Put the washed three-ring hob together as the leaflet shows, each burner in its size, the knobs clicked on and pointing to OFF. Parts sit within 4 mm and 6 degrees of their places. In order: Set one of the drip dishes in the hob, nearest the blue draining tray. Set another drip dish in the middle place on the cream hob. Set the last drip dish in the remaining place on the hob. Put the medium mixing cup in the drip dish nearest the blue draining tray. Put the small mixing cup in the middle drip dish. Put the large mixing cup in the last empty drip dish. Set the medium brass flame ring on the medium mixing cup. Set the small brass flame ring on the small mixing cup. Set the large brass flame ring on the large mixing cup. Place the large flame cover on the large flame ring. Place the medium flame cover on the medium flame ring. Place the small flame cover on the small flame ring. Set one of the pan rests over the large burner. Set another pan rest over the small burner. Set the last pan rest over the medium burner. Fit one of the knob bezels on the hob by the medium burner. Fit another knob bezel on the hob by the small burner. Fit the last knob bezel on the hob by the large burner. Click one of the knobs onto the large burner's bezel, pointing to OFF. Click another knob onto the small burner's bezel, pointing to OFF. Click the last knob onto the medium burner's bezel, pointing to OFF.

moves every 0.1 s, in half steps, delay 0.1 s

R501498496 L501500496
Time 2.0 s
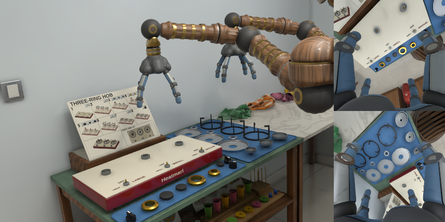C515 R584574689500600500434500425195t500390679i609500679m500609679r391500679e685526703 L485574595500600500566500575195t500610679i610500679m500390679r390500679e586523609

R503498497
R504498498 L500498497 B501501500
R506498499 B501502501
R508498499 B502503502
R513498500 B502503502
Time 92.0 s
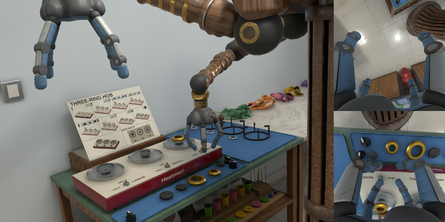C515 R530636597499600500400499504061t500460679i541500678m500540678r460500679e586542682 L453521431500600500551500586195t500610679i610500679m500390679r390500679e474465530

R528564456
R516550477
R508528491
R504508498
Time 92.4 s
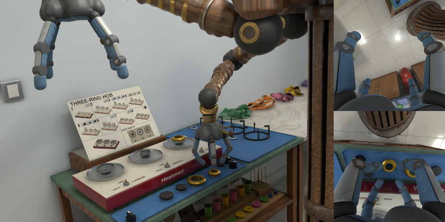C515 R537649587500600500400500503061t500460679i541500678m500540679r460500679e582553677 L453521430500600500551500586195t500610679i610500679m500390679r390500679e474465530

hold
hold
hold
R500520500500490500500
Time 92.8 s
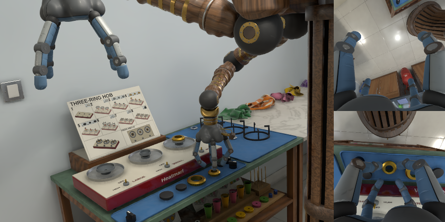C515 R537650587500600500400500503061t500460679i541500678m500540679r460500679e583554677 L453521430500600500551500586195t500610679i610500679m500390679r390500679e474465530

R502540501500482500500
R503544500500488500500
R501536498502494501500t500503500i498500500m500498500r502500500
R502522501t500505500i493500500m500492500r508500500
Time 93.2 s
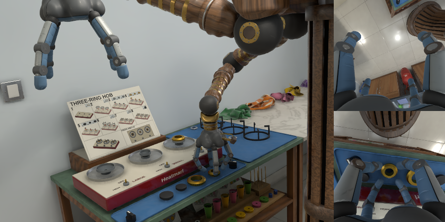C515 R537657587500600500400500495061t500460679i541500678m500540679r460500679e582556675 L453521430500600500551500586195t500610679i610500679m500390679r390500679e474465530

R502508501i490500500m500490500r510500500
Rt500505500i496500500m500496500r505500500
Rt500505500i496500500m500496500r504500500
Rt500502499i497500498m500497498r504500498
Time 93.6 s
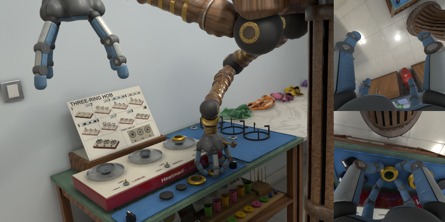C515 R537660587500600500400500493049t500465679i535500679m500534679r466500679e582557675 L453521430500600500551500586195t500610679i610500679m500390679r390500679e474464530

Rt500506497i489499496m500489496r511500496
Rt500510495i483499492m500483492r517500492
Rt500511495i482499492m500482492r518500492
Ri483500492
Rm500484493
hold
Ri483500493
hold
R503500500
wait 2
R502474501e496482507
R496446502e491466514
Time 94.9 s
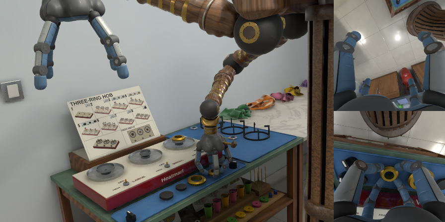C515 R537660587500600500400500494046t500466678i533500678m500532678r468500678e582557675 L453521430500600500551500586195t500610679i610500679m500390679r390500679e474465530

R479422506e486454514
R461414512e481450513
R438426522e475450508
R422446526e470460502
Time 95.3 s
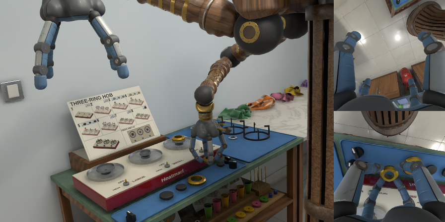C515 R530643589500600500400500493046t500466678i533500678m500532678r468500678e579548677 L453521430500600500551500586195t500610679i610500679m500390679r390500679e474464530

R408462530e465466495
R400474534e464472491
R397480534e462478487
R398480533e461482484
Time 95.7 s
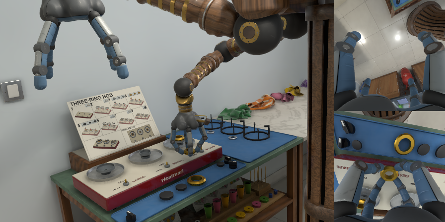C515 R509636596501600500400501493046t500466678i533500678m500532678r468500678e572540676 L453521431500600500551500586195t500610679i610500679m500390679r390500679e474464530

R400480534e460484480
R400480534e458482479
R400482534e456488475
R398484536e453490469
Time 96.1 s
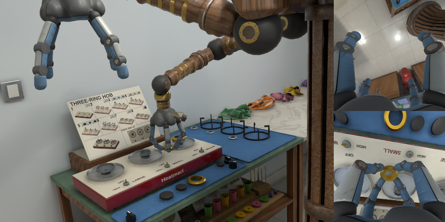C515 R486632604501600500400501493046t500466678i533500678m500532678r468500678e562536672 L453521430500600500551500586195t500610679i610500679m500390679r390500679e474464530

R401488535e451492465
R407494532e455498463
R433510522e467512468
R460520514500500503500e476512475
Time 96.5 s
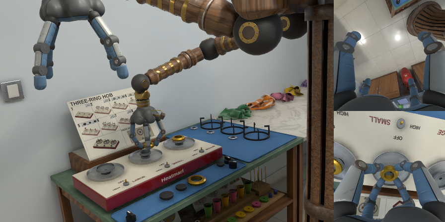C515 R465630611501600500400501494046t500466678i533500678m500532678r468500678e552534665 L453521430500600500551500586195t500610679i610500679m500390679r390500679e474464530

R484516507e492512488
Re498506496
hold
hold
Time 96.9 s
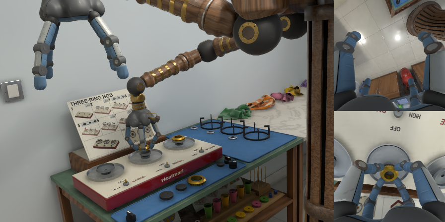C515 R461633612500600500400500493046t500466678i533500678m500532678r468500678e549536662 L453521430500600500551500586195t500610679i610500679m500390679r390500679e474464530

hold
R504502501
R505506504
R505512504
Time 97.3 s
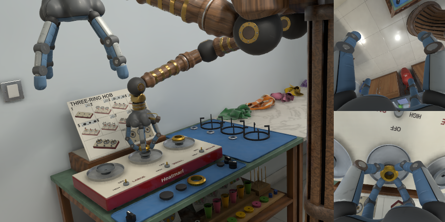C515 R461634612500600500400500493046t500466678i533500678m500532678r468500678e550536662 L453521430500600500551500586195t500610679i610500679m500390679r390500679e474464530

R504516501
R503514500
R503510500
R503506500
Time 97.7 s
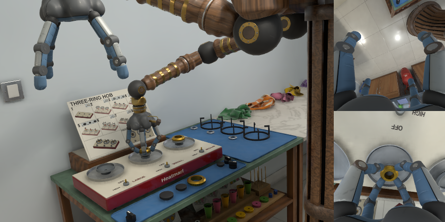C515 R461637613500600500400500493046t500466678i533500678m500532678r468500678e550538661 L453521430500600500551500586195t500610679i610500679m500390679r390500679e474464530

hold
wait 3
R503498500t500505498i491500497m500492497r509500497
R503496500t500501500i499500500m500499500r501500500
Rt500499500i501500500m500501500r499500500
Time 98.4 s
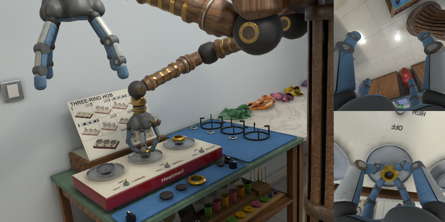C515 R461637613500600500400500493046t500466678i534500678m500532678r468500679e550538661 L453521430500600500551500586195t500610679i610500679m500390679r390500679e474464530

Rt500498500i502500500m500502500r498500500
Rt500498499i502500499m500502499r498500499
Rt500497499i502500499m500502499r498500499
Rt500496500i504500500m500506500r494500500
Ri504500501
R503494500t500497501i505500501m500506501r495500501
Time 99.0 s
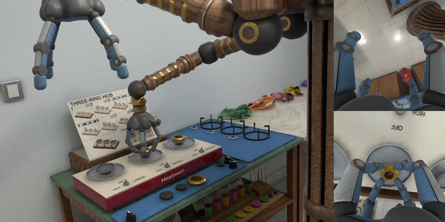C515 R461637612500600500400500493054t500461678i537500678m500536678r464500678e550538661 L453521430500600500551500586195t500610679i610500679m500390679r390500679e474464530

R506474499t500492500i509500500m500509500r491500500
R507454498t500487500i513500500m500513500r487500500e499476507
R518454491500502500500t500487500i514500500m500514500r486500500e501474508
R529466480500504500500e505484509
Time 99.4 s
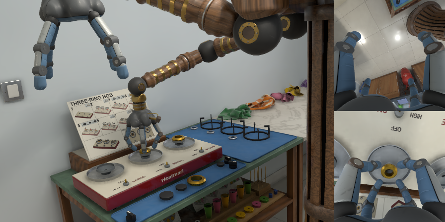C515 R462632612500600500400500494072t500453678i546500679m500545678r454500679e550535663 L453521430500600500551500586195t500610679i610500679m500390679r390500679e474464530

R549482465500504500500e510496510
R569498451498506499500e518510512
R581506442498508499500e520516511
R586510439500508500500e516516508
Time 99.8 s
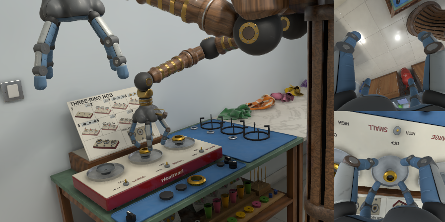C515 R472628605499600500400499497090t500445679i555500679m500555679r445500679e554534666 L453521430500600500551500586195t500610679i610500679m500390679r390500679e474464530

R588512437500506500500e513518506
R588512437500506497500e510524500
R588514437500508497500e507524498
R586518436498508499500e505524497
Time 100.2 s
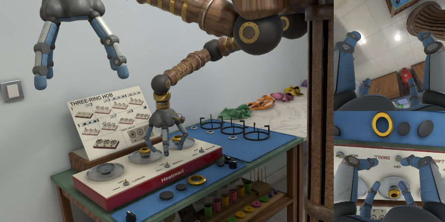C515 R490630591499600501400499503091t500445679i556500679m500555679r445500679e557537668 L453521430500600500551500586195t500610679i610500679m500390679r390500679e474464530

R583526439498506499500
R581534442498506499500
R570550449498506499500
R557564459500506500500e501548480
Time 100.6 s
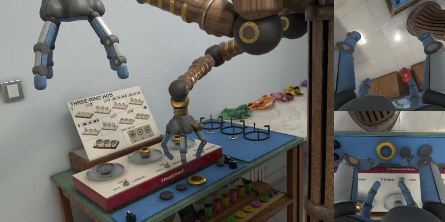C515 R508636577499600500400499509091t500445679i556500679m500555679r445500679e559545666 L453521430500600500551500586195t500610679i610500679m500390679r390500679e474464530

R537562474
R519550490
R507526498
R502508501
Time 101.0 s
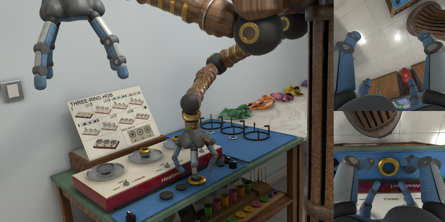C515 R517649571500600500401499511091t500445679i556500679m500555679r445500679e559554663 L453521430500600500551500586195t500610679i610500679m500390679r390500679e474465530

hold
hold
hold
R504518501
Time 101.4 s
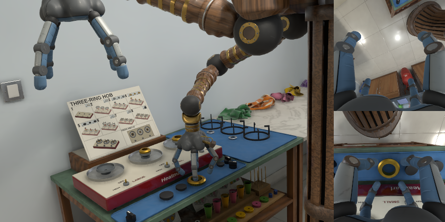C515 R517651571500600500401500511091t500445679i556500679m500555679r445500679e560555663 L453521430500600500551500586195t500610679i610500679m500390679r390500679e474465530

R505536504
R505542504500500497500
R503536503t500502500i497500500m500498500r503500500e501512493
R503520500t500508500i492500500m500492500r509500500
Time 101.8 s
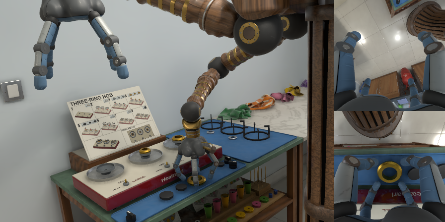C515 R517658572501600500401501511091t500445679i556500679m500555679r445500679e561558662 L453521430500600500551500586195t500610679i610500679m500390679r390500679e474465530

R503506500t500505500i496500500m500496500r504500500
Rt500504499i494500499m500494499r506500499
R503500500t500508498i488500497m500488497r512500497
Rt500512496i482500494m500481494r519500494
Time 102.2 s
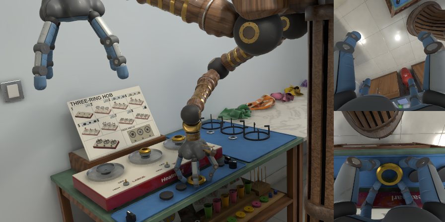C515 R517660572501600500401501511079t500451678i549500678m500550678r451500679e560559661 L453521430500600500551500586195t500610679i610500679m500390679r390500679e474464530

Ri484500495m500483495
hold
hold
R502474501
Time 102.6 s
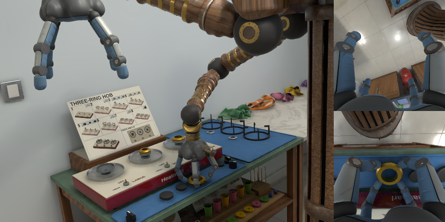C515 R517660572501600500401501511072t500454677i546500678m501547678r454499678e560559661 L453521430500600500551500586195t500610679i610500679m500390679r390500679e474464530

R499448502
R486426501e487462510
R470414502e478452508
R449414505e470452502
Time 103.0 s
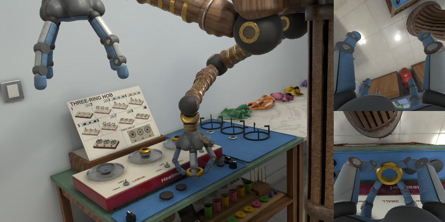C515 R515648572501600500401501511072t500454677i546500678m501547678r454499678e559554662 L453521430500600500551500586195t500610679i610500679m500390679r390500679e474464530

R432426504500500500500e467458493
R418444505e461462484
R408460508e459472474
R403476508e460482470
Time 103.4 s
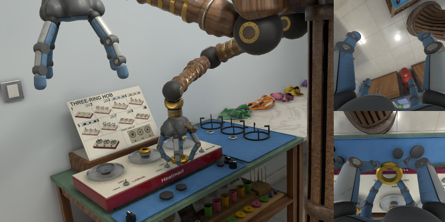C515 R498634573501600500401501511072t500454677i546500678m501547678r454499678e552544661 L453521430500600500551500586195t500610679i610500679m500390679r390500679e474464530

R400486509e458488463
R397490509e458488460
R397492509e459488459
R400494509e458492453
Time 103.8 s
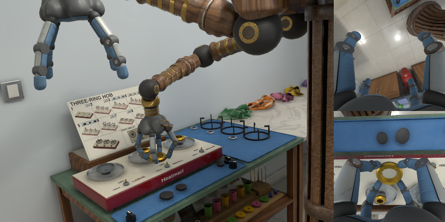C515 R475631575502600500401502511072t500454677i546500678m501547678r454499678e543541653 L453521430500600500551500586195t500610679i610500679m500390679r390500679e474464530

R400494509e458496447
R400494509e457496442
R400494509e455490438
R400494509e455492429
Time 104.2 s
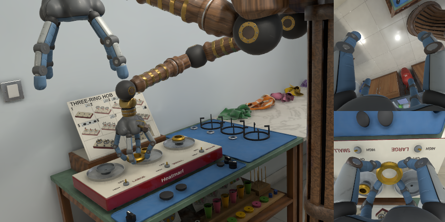C515 R453630576502600500401502511072t500454677i546500678m501547678r454499678e533539642 L453521430500600500551500586195t500610679i610500679m500390679r390500679e474464531

R400496509e455496419
R408498508i486502496m498485496e459496415
R416500508e461498409
R432506507e469502412
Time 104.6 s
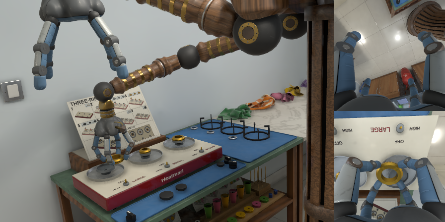C515 R431630578502600499401502511072t500455677i546500678m500547678r454499678e523537625 L453521430500600500551500586195t500610679i610500679m500390679r390500679e474464531

R454518506
R475518505
hold
hold
